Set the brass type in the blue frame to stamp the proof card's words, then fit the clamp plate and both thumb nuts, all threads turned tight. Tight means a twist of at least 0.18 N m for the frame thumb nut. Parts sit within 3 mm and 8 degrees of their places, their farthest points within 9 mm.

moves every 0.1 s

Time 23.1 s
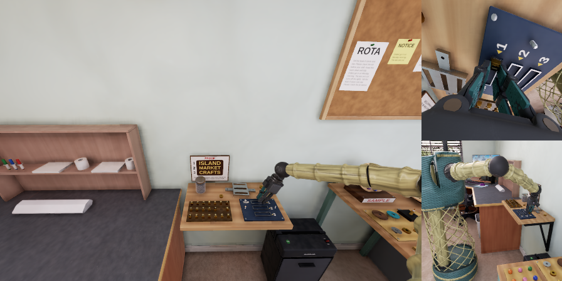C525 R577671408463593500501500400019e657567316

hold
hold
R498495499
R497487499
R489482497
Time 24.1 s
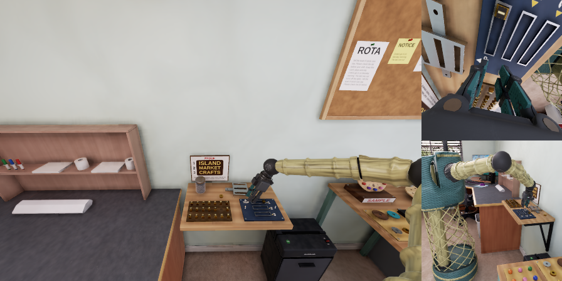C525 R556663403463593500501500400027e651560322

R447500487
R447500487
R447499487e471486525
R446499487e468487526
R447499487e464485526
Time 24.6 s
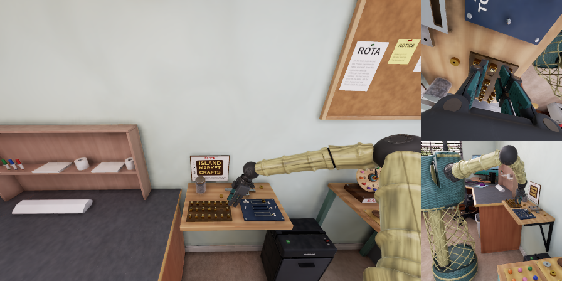C525 R527663397463593500501500400027e635551337

R446499487e461484526
R446499487e460486525
R446499487e457486524
R446500486e455487523
R446501487e452488522
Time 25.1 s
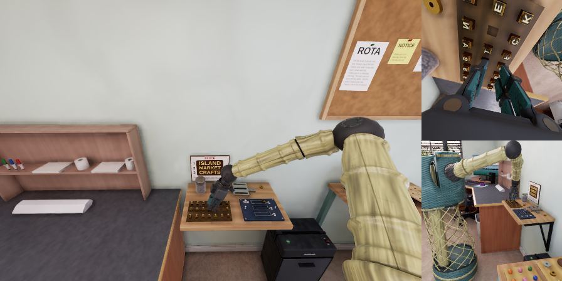C525 R497663389463593499501500400027e611543351

R450502488e454490519
R456504489e457493516
R466507492e466495512
R477507495e475499509
R487505497e487500505
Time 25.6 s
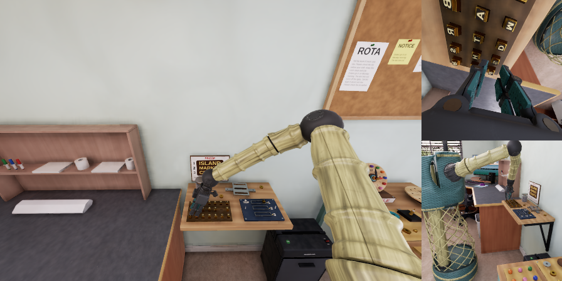C525 R476666385463593499501500400027e590539360

Re496500501
hold
R500499500
hold
hold
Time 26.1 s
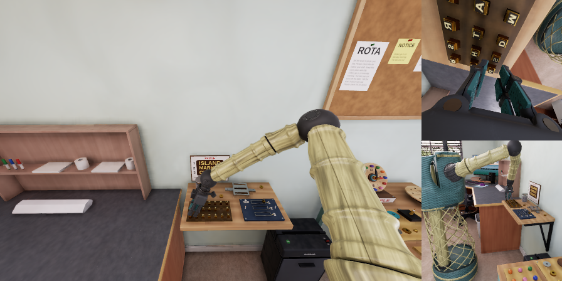C525 R475666384463593499501500400027e588539360

R500505499
R500510499
R500512500
R500511501e496507504
R500508500e498505503
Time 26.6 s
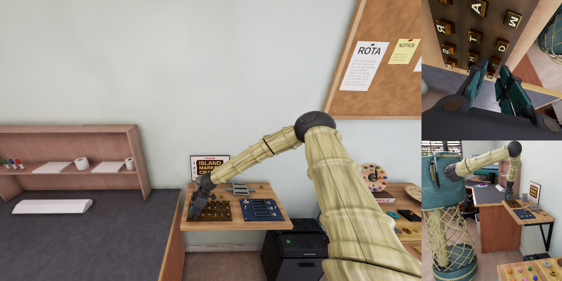C525 R475671384463593499501500400027e587541361

R500505500e497503502
Re498502501
R499501499
hold
hold
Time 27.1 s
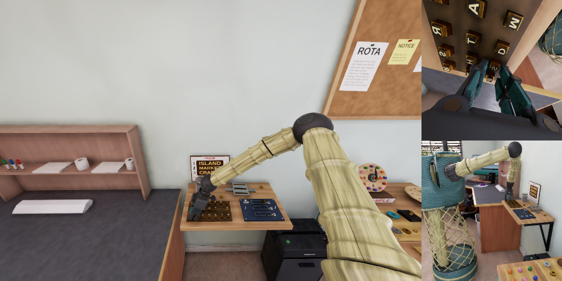C525 R475673384463593499501500400027e586542362

hold
hold
hold
R499499499
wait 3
R500499500500501500482
hold
hold
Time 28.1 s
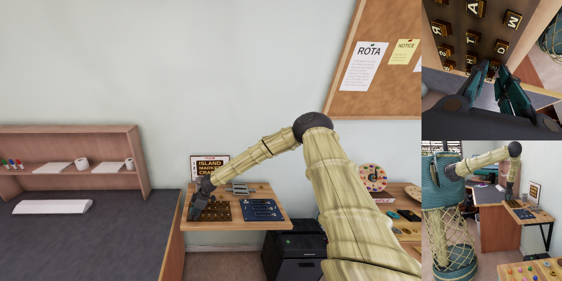C525 R475673384463593500501500400017e586542362

hold
hold
hold
R500496500
R500488500
R506479502e517493492
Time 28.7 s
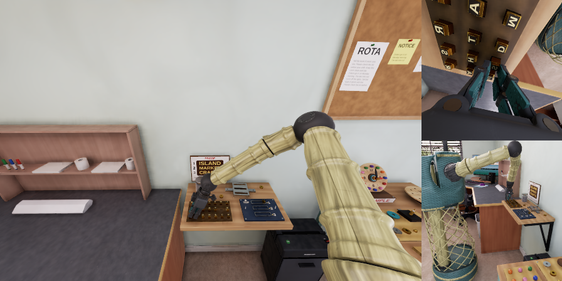C525 R475670384462593500500500400017e587540361

R518474504e530493487
R532478507e541499484
R544487511e548506482
R551496513e551512481
R553499514e550513479
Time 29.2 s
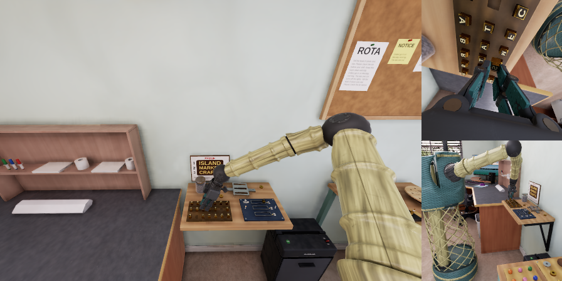C525 R494661389462593500501500400017e609541352

R553500514e546514478
R552500514e543514477
R552500513e540515476
R552500513e538515475
R552500514e535515475
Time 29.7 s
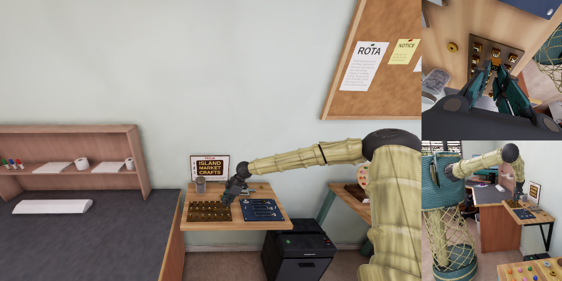C525 R523661396462593500501500400017e633550338

R551499514e531515476
R551500513e530515475
R552500513e528515475
R552500513e525514476
R551501513e522515478
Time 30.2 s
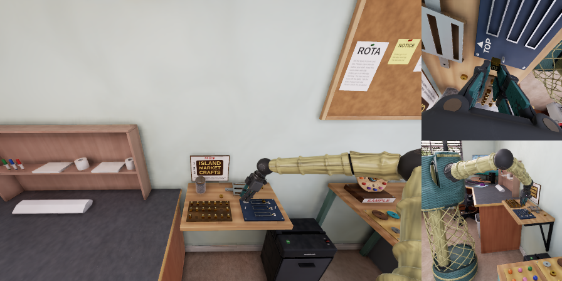C525 R552661404462593500500500400017e649558324

R548505512
R541510509
R531513505
R519513502
R509509501
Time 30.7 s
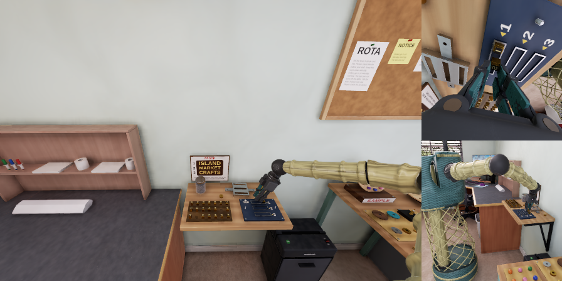C525 R572666408462593500501500400017e656565317

R503503500
hold
hold
hold
R501501500
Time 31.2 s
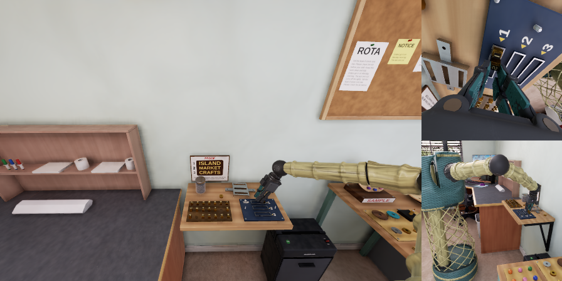C525 R573667408463593500500500400017e656565317

R502503500
R501503500
R500502500
R500501500
hold
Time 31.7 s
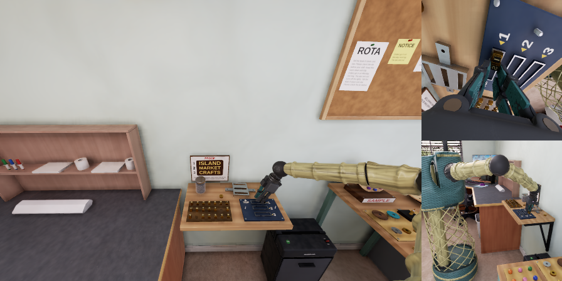C525 R574669408463593500500500400017e656565317

R499500499
R499501498
R499503499
R499506499
hold
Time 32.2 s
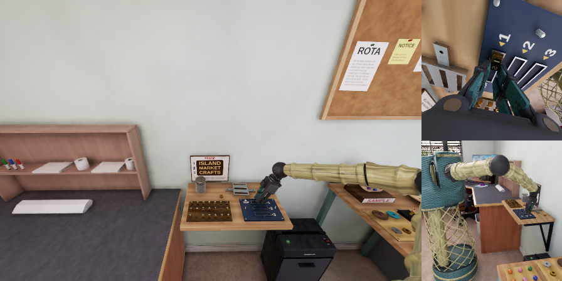C525 R574671408463593500500500400017e656566317

R500501499
hold
hold
R500501499499500500510
hold
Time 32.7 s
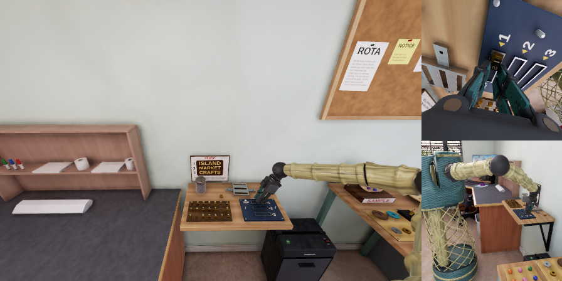C525 R574671408463593500500500400022e656566317

hold
hold
R498495500
R497488500
R489482499
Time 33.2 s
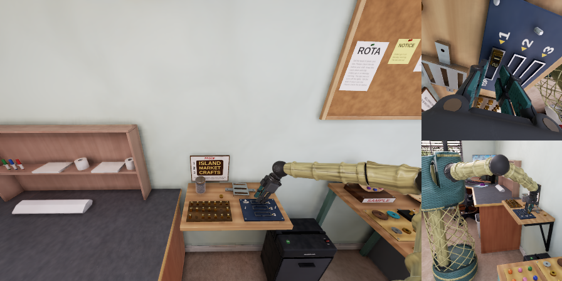C525 R573668408463593500500500400027e656565317

R476481499e495493505
R462485499
R452492499
R447496499
R446499498
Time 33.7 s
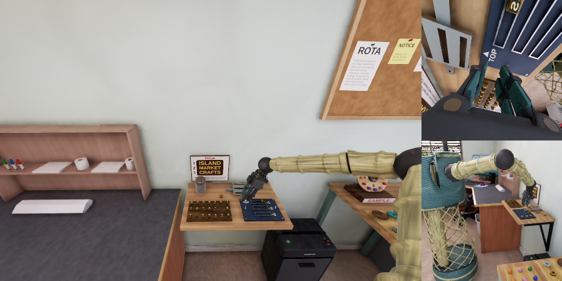C525 R550663408463593499500500400027e647558327

R447500497e471490528
R447501498
R450503499501500501500
R456506498
R467506498
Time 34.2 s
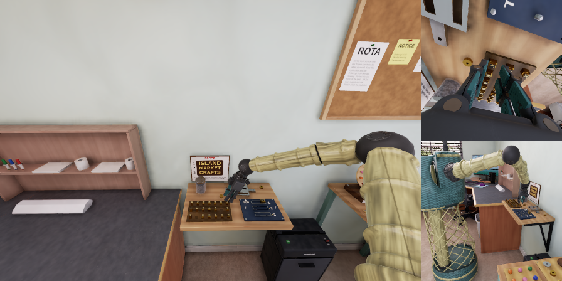C525 R524665407463593500501500400027e630552342

R478506499
R488504500
hold
hold
R499499499
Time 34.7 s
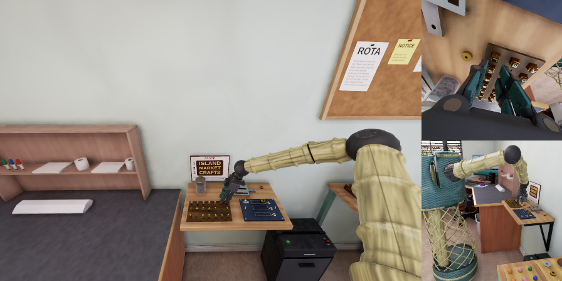C525 R519666407462593500501500400027e624551346

R500500499
R500503500
R500507500e500507502
R500510500
R500511500
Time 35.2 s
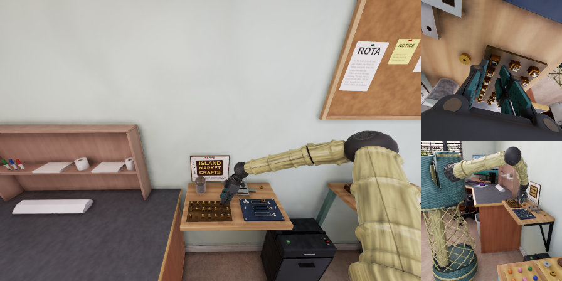C525 R519670407462593500501500400027e624553346

R500509500
R499507500
R499504500
hold
R500500499
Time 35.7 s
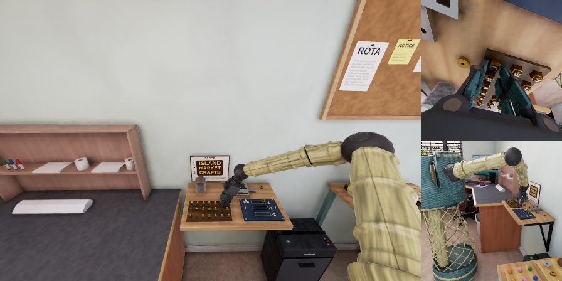C525 R519673407462593500501500400027e623554347

hold
hold
R499500500500500500482
hold
hold
R500499499
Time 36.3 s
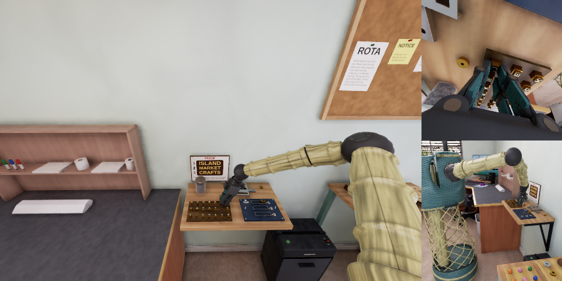C525 R519673407462593500501500400017e623554347

hold
hold
R500495500
R500488500
R506480500
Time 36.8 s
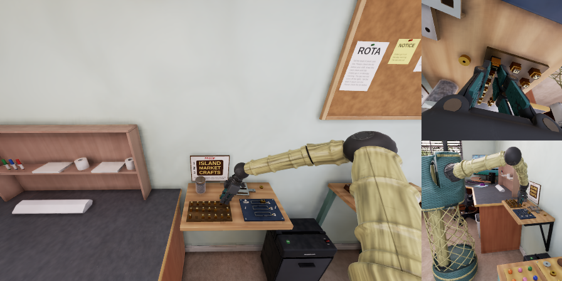C525 R520669407462593500501500400017e624553346

R516474500
R529476500e526499479
R542485501e534508474
R550495501
R552499502
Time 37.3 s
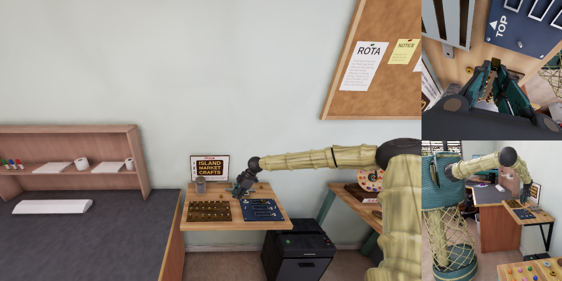C525 R540661407462592500500500400017e639554334

R552501501
R552501501e529515472
R548505501e525516475
R541511501e518516482
R529514501
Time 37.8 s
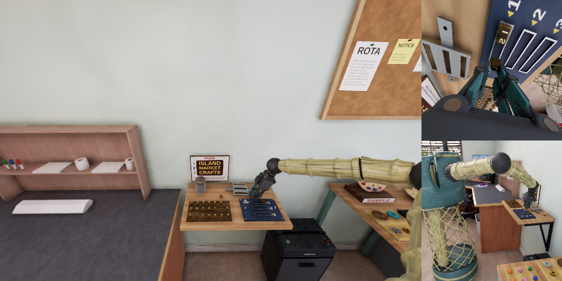C525 R566664408462592500501500400017e653562320

R518512500
R508507500
R502502500500500499500
hold
hold
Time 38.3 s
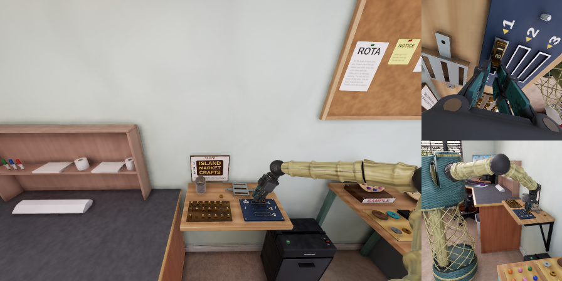C525 R570667408463593500501500400017e655564318

hold
R501501499
R502503499
R502503500
R501503500
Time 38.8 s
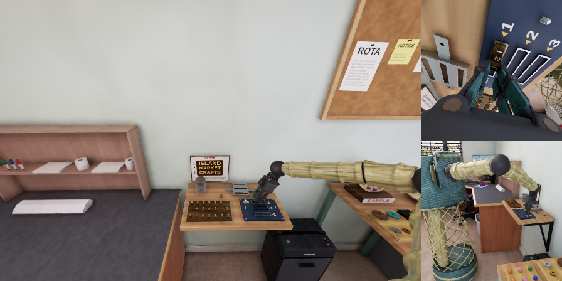C525 R570668408462593500501500400017e655565318

R500502500
R500501500
R500500499
R500501498
R500503499
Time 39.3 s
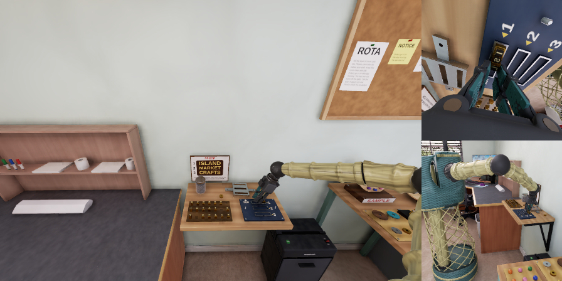C525 R570669408462593500501500400017e655565319

R500505500
hold
hold
hold
R500499499500500500510
hold
